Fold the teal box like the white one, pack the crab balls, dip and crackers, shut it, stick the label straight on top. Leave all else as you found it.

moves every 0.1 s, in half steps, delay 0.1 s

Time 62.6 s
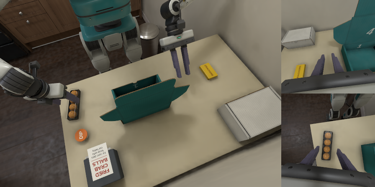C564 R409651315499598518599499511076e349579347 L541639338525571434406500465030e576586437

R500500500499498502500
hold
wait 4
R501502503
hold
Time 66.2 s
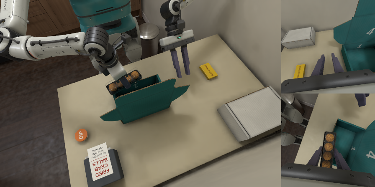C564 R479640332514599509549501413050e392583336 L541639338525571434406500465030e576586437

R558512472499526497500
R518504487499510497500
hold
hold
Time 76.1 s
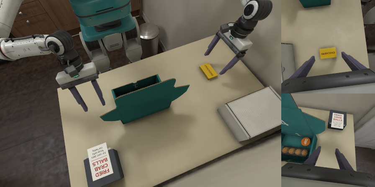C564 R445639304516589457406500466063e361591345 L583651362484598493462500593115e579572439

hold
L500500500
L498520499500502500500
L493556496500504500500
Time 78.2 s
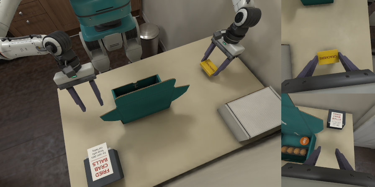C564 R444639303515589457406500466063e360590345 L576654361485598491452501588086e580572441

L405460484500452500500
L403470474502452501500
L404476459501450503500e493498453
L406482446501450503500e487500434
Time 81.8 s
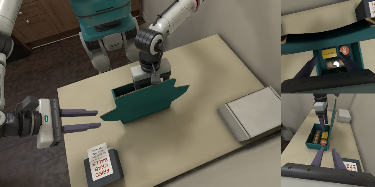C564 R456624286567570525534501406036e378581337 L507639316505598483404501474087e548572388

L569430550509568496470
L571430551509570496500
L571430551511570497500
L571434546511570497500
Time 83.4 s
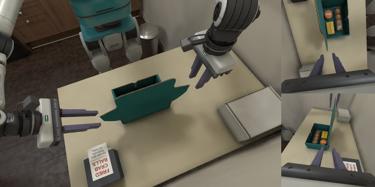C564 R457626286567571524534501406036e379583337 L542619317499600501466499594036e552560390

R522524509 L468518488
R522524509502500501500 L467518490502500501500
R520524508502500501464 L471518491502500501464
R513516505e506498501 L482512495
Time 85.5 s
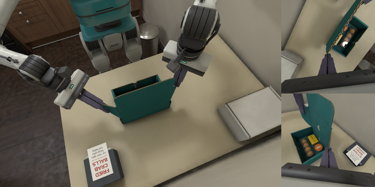C564 R464632298562571467453501412002e354596351 L528624320500600501408499539002e553563391

R513514532485556494500 L474506520482440495500
R515516528486556493500 L473508517482440500500
R517516524488554489500 L475508514483442502500
R517516520489552487500 L477508510483446502500
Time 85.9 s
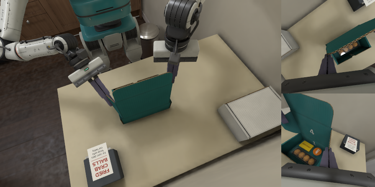C564 R466633304547562438422496437002e362608355 L523625324504599490400504500002e558565396

R516516517487544486500 L478510511481454501500
R508518515484528487500 L484512514478470500500
R502522514479514489500 L489518517473484495500
R496526512472506488500e483520532 L490522519471494491500
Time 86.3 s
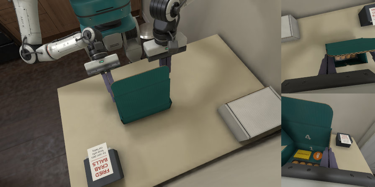C564 R469635308530549418406500465002e376621363 L518627327509597475406501467002e561568400

R496528512470502489500 L492524520469498490500
R494526511472500490500 L493524521470500489500
R495522509479500493500 L494520515477500492500e510516519
R498514504490500497500 L496510507488500496500e503504506
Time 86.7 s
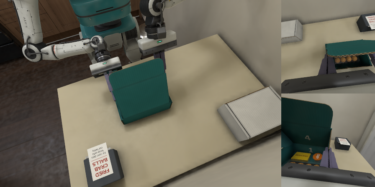C564 R468640311532523408406501467002e371625371 L516633332518585451406500465002e566573407

R500508500 L497502501498500499518
R500506500
hold
hold
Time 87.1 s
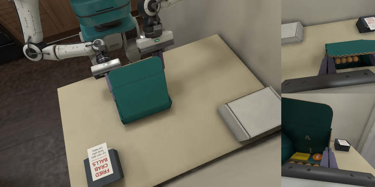C564 R468641311533520408406501467002e371626371 L516633332519584449406499465018e566573407

hold
hold
L498486508
L491452529
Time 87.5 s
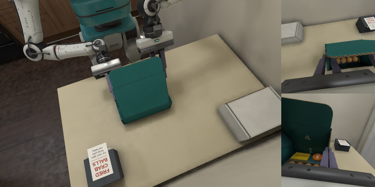C564 R468641311533520408406501467002e371626371 L515632333519584449406499465020e566573407

L484422548500502500500
L479410552504510497500
Re499500502 L479410545508520493540e507444504
L480414530513536489540
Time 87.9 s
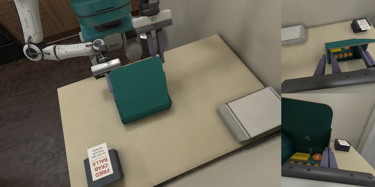C564 R468641311533520408406501467002e371626371 L511614343517585449404502472020e568564408

L477424506517548484540
L473444470520558483540
L472460442521562482540
L471468431521564482540
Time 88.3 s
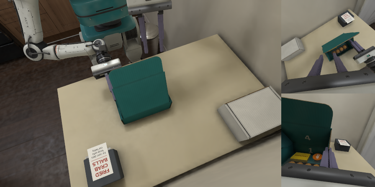C564 R468641311533520407406501467002e371626371 L506601338508590457402515514061e565555404

L473468427521566482529
L473468427522566480500
L474476430520564479500
L474496434519564481500
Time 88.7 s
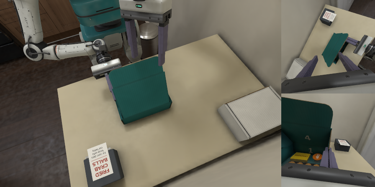C564 R468641311533520407406501467002e371626372 L500594323503596471424521562090e552549391

L475520440519564481500
L474544446519564481500e423502453
L478550459516554483500
L489530478506530489500
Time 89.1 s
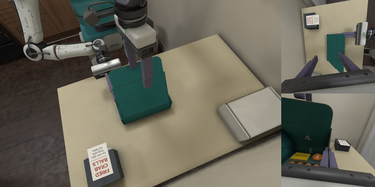C564 R468641311533520408406501467002e371626372 L494601311505599484462517591090e535549381

hold
L503502499
hold
L501502498500500500500
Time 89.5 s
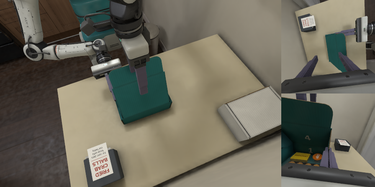C564 R468641311533520407406501467002e371626372 L494602311506598483467518593090e534550381

L500502500
L498506508
L498510517
L494520524
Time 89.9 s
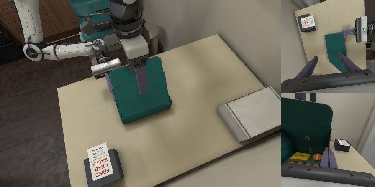C564 R468641311533520408406501467002e371626372 L493604313506598483467518593090e536550381

L491528529
L491538527502502501500
L492548523505502503500
L493556521508500502497
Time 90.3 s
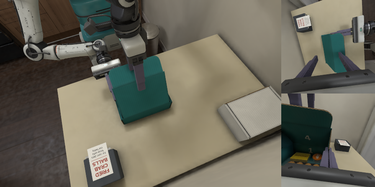C564 R468641311533518407406501467002e371626372 L491610318505599485467516593090e539554382

L493562521508500502484
L496560516510500503500
L502552501510500503479e495522497
L502548496511500501500e488516494
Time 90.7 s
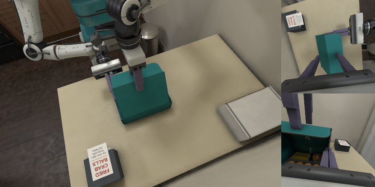C564 R468641311532519407406500467002e371626372 L490622321503600492467509594056e539560382

L505538487506500501488
L505530487498500499500
L507518483488500496529
L504506493
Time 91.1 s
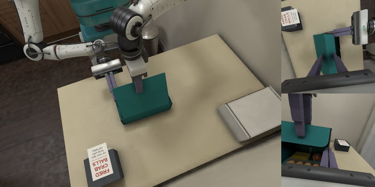C564 R468641311532519407405500467002e372626372 L491627319503600491467509594045e538562382

R502504501505500498538 L500494504500500500540
L497474514500500500540
L495456518495500497531
R499504502503498499500 L495464513
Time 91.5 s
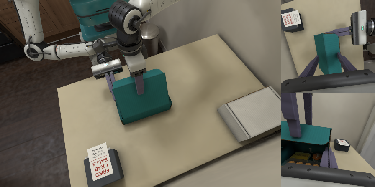C564 R468641311531519407405500468002e372626372 L490621322504599489467511594084e540560383

L498486504
R496500503503484499500 L500498500
R494500508502468501500
R483500525502466501500
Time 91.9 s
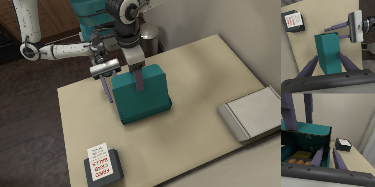C564 R468642312539521410408501460040e369625371 L490619322504599489467512594088e541559383

R472500540504470502500e418452493
R462500534507484504500e434458497
R453498516509500505500e456472502
R448502491516510508500e473476495
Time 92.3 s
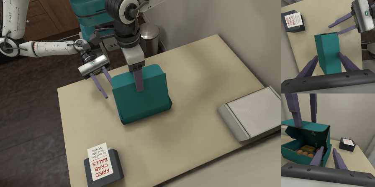C564 R459641319552526419416501446040e350614370 L490619322504599489467512594088e541559383

R447506463522516509500e482474484
R466504444533514510500e496466464
R491500435545506510500e511454445
R516494434551498506500e524446433
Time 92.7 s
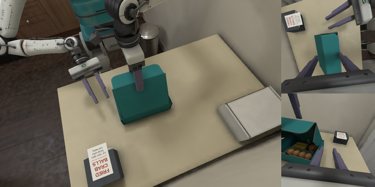C564 R452642308543549424411507454040e348606363 L490619322504599489467512594088e541559383

R532490438552494505500e536446431
R544488442554492504460e552456435
R555492443560492502500e576472441
R565498453563490501500e598476443
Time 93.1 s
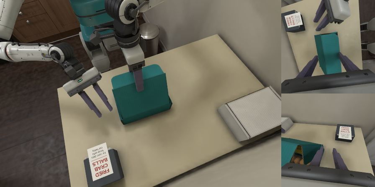C564 R459640295544573447413520455040e355598352 L490619322504599489467512594088e541559383

R572506470558490501500
R575512483551492502500
R565516491542492502500
R550516495533494502500
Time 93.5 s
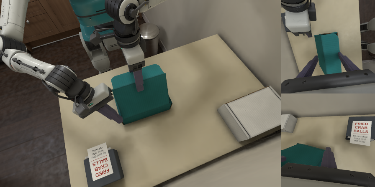C564 R477641289546588488416538462000e385592339 L490619322504599489467512594088e541559383

R542516493529496501500
R542514493526498502500
R541518499521498502500
R535524507515500501500
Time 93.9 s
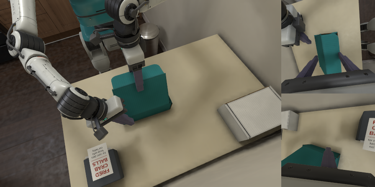C564 R487644288545589508417545467000e406585339 L490619322504599489467512594088e541559383

R528528510509500500500
R528530510507500499500
R528528512508500502500 L500504500500500500496
R519526524 L501516498502500501500
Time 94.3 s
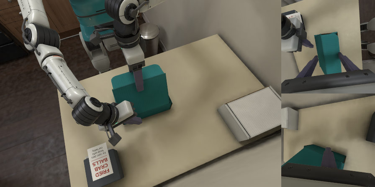C564 R493650291545588515417547470000e421581342 L490620322504599489467512594088e541559383

R508524531502500501500 L502532496505500503482
R496518521 L498536495508500502500
R498506508 L499536497504500502481
L500536504490500497500e512510506
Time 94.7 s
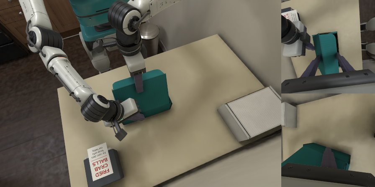C564 R494653295544588515417547471000e416587342 L490626322502600493467508594057e539563382

L499538511478498491500e523506512
Re498498499 L497534514473498491500
L495532518475500491500
L495530518477500492500
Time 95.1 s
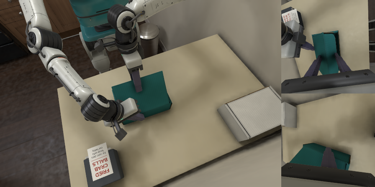C564 R494653296544588515417547471000e416587342 L489632324508597477467524591057e543563384

L496532516480500494500
L496530512481500492500
L497532510481500492500
L498532508480500494500
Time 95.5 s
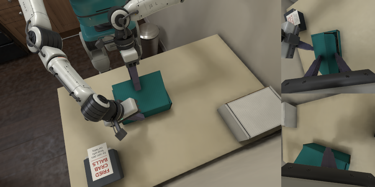C564 R494653296544588515417547471000e416587342 L488639327515590460470543585057e546567386

L499532506482500495503
L497524510500500500500
L496514516523498508509
L495512518535498511500
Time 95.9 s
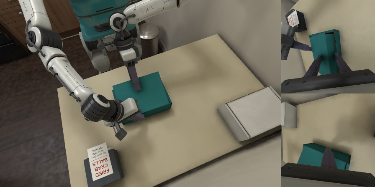C564 R494653296544588516417547471000e416587342 L488643329515589457471546584057e546569386

L493514517536500512515
L494516515534500513500
L495516513532500512504
L494516511528500510500
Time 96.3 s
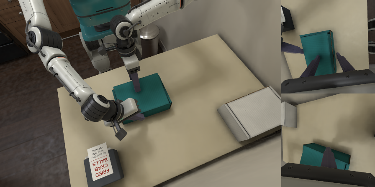C564 R494653296544588516417547471000e416587342 L486646333506599484467517593076e544571386

L495518509522500509500
L497518505515500506500
L500516504510500503500
L501512503
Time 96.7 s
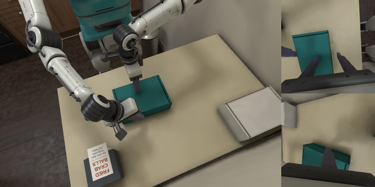C564 R494653296544588516417547471000e416587342 L486649334501600496466504594076e542573385

hold
hold
R493460487 L504462500500500500460
R484426474496498503536 L514426498498500499460
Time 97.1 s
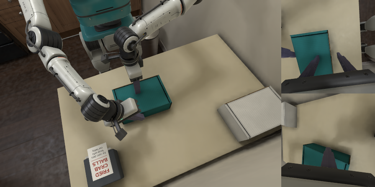C564 R494650295544588516417547471000e415585341 L486647334501600497466503594076e543572385

R470430471482488509500 L549430492488502498460
R457458475468480515500 L586460491479502496500e567468544
R450478478455474522500 L607476486476502494460
R447490481449468523500 L611480486476502494460
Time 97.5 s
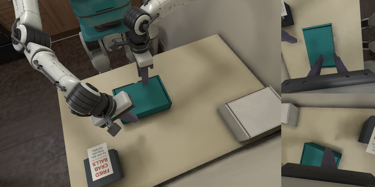C564 R485639289533594500418529451000e406582338 L502636332504599483468517593025e556565393

R445498480449466525500 L611482486475502496474
R445504480449468525500e437500494 L611482486473502495500
R447508481449468525500e437498496 L611482486474502493500
R447510481449468525500 L604482487476502494500
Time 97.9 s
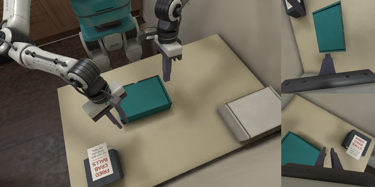C564 R473640284519593468432489428036e391583336 L527632329507593464471536588000e570564411

R448510479449468525500 L563488492487500495500
R450508478447468524500 L522496498495500497500
R448506479447468524500
R451506481449468525500
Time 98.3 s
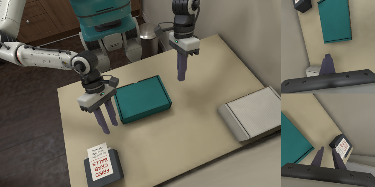C564 R463641281515579441453453426036e382584337 L535630328508590458472543586000e573565417

R456508481448468527500
R457510482446468526500
R460514486447468524500
R464516486447468524500
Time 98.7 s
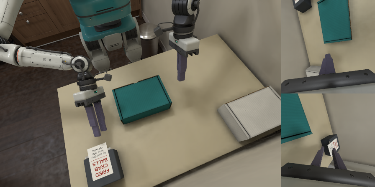C564 R452644277520550416485417447036e367588341 L535630328508590458472543586000e573565417

R466520487447468524500e464518522
R471520491449468523500
R484512496469480516500 L500500500
hold
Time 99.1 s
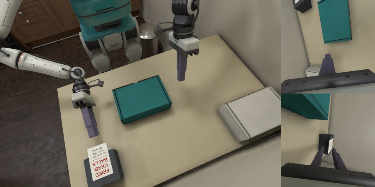C564 R446648275532526409508403475036e361591345 L535630328508590458472543586000e573565417

hold
hold
R500498500
hold
hold
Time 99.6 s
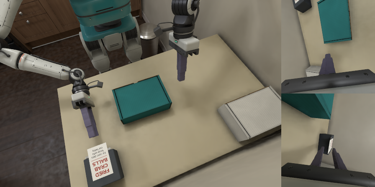C564 R446648275533525409508403477036e360592345 L535630328509590458472543586000e573565417

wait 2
R510498472
R520498445
R521500443
R516502456
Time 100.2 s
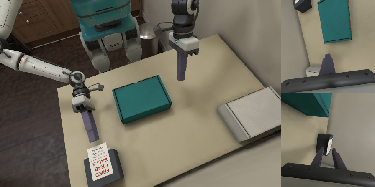C564 R449648267533524409508403477036e365592344 L535630328509590458472543586000e573565417

R509500475
hold
hold
R500498500500500500464
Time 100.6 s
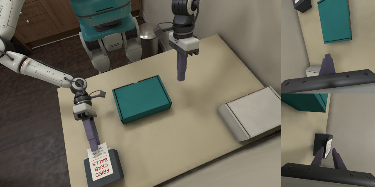C564 R450648263533525409508403477036e367592343 L535630328509590458472543586000e573565417

hold
R500500500
hold
hold
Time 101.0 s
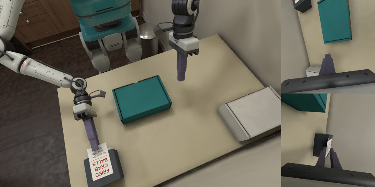C564 R450648263533525409508403477000e367592343 L535630328508590458472543586000e573565417

hold
R499494502
R497458510e482474495
R496420521e468452492
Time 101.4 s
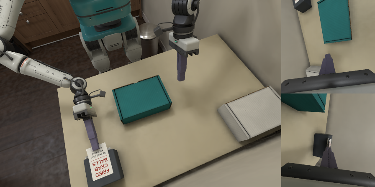C564 R450644263533525409508403477000e365590343 L535630328508590458472543586000e573565417

R506410532
R520424544
R537446558
R551470572
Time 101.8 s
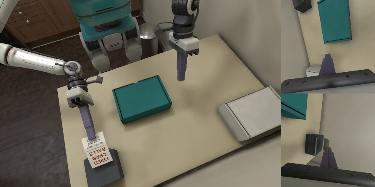C564 R454628273533525409509403477000e362583341 L535630328508590458472543586000e573565417

R558490580498500499500e549518489
R560506583e557526491
R560512583e564532495
R560512583
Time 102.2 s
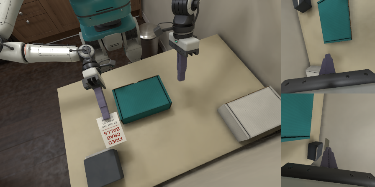C564 R467627291533524409508403477000e374589340 L535630328509590458472543586000e573565417

R560512583
R559512585
R560512583e578536514
R560512583e582534520
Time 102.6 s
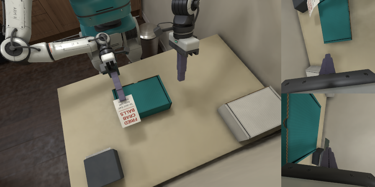C564 R479630308533524409508403477000e386596341 L535630328509590458472543586000e573565417

R560512583e583534528
R554512578e576530531
R534508547
R510502515
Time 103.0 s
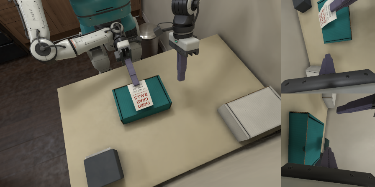C564 R491632325533524409508403477000e404603347 L535630328509590458472543586000e573565417

R500500500
hold
R500502500 L493500496
R498516499 L458504476
